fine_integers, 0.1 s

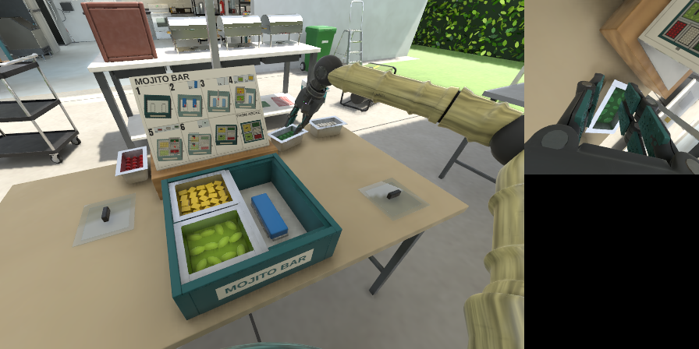R 886 -247 156, 30 29 -91, 65 63 42, 33. Base. Head -8 39. Camera 135 -13 537, 77 -11 -63, -14 -99 0
88635,-24683,15649,11397,26843,5823,3310,0,0,0,-1392,6806

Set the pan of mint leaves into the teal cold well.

93331,-27141,14788,12873,25802,5856,3310,4,3,2,-1374,6810
